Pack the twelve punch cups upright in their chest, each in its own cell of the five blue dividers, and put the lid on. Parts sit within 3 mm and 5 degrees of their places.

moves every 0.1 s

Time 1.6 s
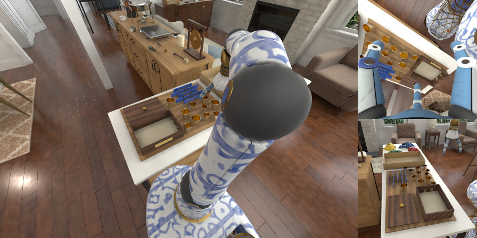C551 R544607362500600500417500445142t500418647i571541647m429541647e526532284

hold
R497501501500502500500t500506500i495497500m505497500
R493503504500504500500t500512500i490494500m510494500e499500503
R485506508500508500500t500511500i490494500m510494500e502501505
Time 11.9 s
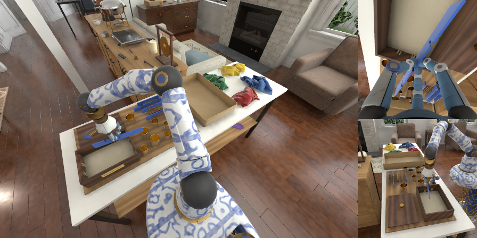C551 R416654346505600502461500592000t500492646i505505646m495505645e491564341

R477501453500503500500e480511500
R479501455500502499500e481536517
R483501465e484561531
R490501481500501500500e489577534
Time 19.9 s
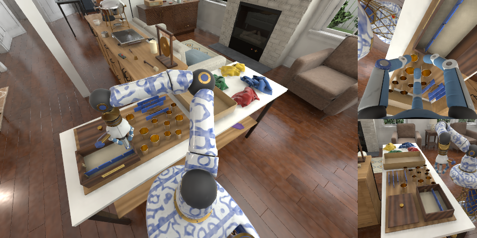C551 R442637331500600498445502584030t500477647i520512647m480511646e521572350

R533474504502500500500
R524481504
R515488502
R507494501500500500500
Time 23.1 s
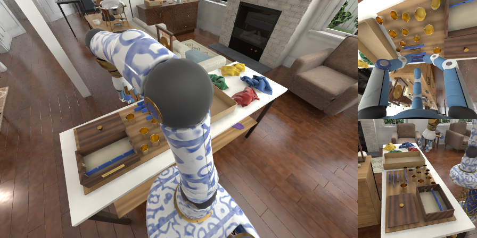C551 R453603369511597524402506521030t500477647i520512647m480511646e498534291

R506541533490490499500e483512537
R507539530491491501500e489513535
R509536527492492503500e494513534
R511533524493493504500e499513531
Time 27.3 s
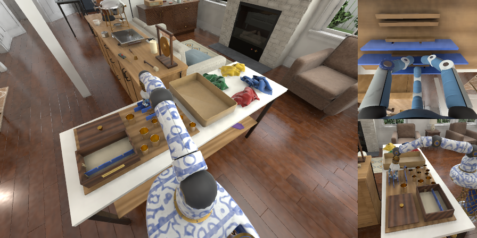C551 R445678437489598517401490496018t500483647i515508647m485509647e482595353

R501507500t500505500i495497500m504497500
R500502500t500505500i495497500m504497500
Rt500505500i495497500m505498500
R500500500t500505500i495497500m505498500
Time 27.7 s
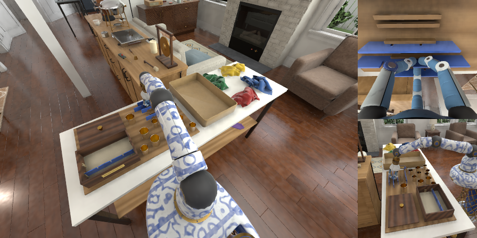C551 R445679437489598518401490496007t500489647i510505647m489506647e482596354

Rt500505500i494497500m501500500
R500499500t500506499i494497499m500500499
R500498500t500507496i490495494m511493494
R500492500t500519488i476487480m527484481
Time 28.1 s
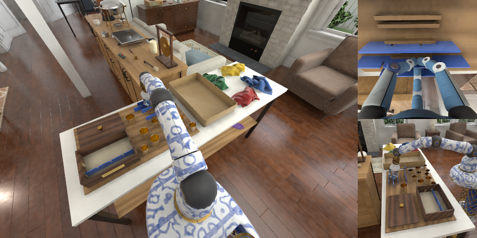C551 R445678437489598517401490496002t500493647i507503647m489506647e482595353

R499483499t500527479i466481466m537479467
R497471494t500529477i464481462m538478463
R493462487500501499500t500530476i464481461m538478461
R489464474499501498500t500525481i468483469m532479470
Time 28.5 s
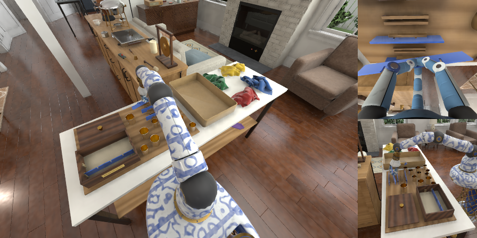C551 R443665433490598518400490497000t500494645i506501646m493506646e482586350

R484470464498502498500t500522484i470485473m529481474
R480477457497502499500t500525482i467483469m532479470
R479483454497503499500t500528478i465482464m535478465
R478488452497503498500t500529476i464481461m536477462
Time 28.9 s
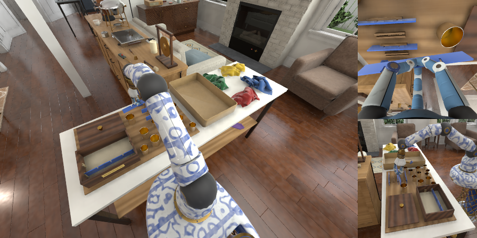C551 R434656414493599515400492501000t500494645i506501646m492506646e478569339

R478492452497502497500
R478495452497503498500t500529477
R478497452496503498500t500527479i465482465m534478466
R479498452496503498500t500528479i465482464m535478465
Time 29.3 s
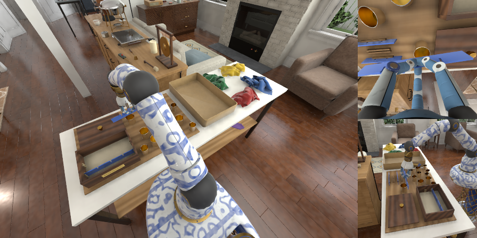C551 R425654392496599511400496506000t500494645i506501646m493506646e474560328

R478499452497503498500t500529478i464481462m536477463
R478499452497502497500t500526480i466483466m534478467
R478500452497502497500t500526481i467483468m533479469e487493476
R478501452497503498500t500523484i470485473m530481474e487494476
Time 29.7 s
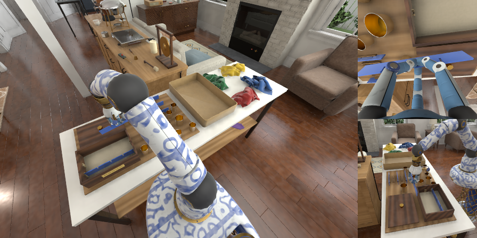C551 R415654371500600508400499510000t500494645i506501646m493506646e469556317

R478500452498503498500t500521486i472486476m528482477
R479500452498503498500
R479500452497503498500
R479500453497502498500
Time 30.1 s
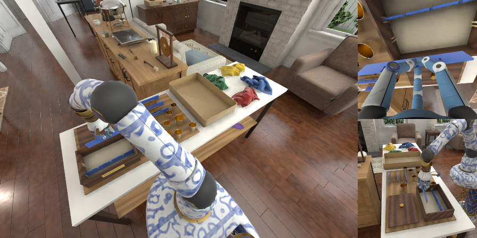C551 R405654350504600505401503514000t500493645i506501646m492506646e464554307

R481501457498502498500
R485501466498502498500
R489501476
R493501487499501500500
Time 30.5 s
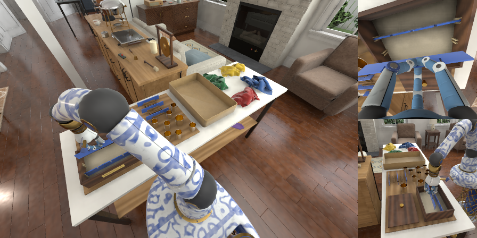C551 R399655336506600503402505517000t500493645i506501646m492506646e460555302

R497501494
hold
hold
hold
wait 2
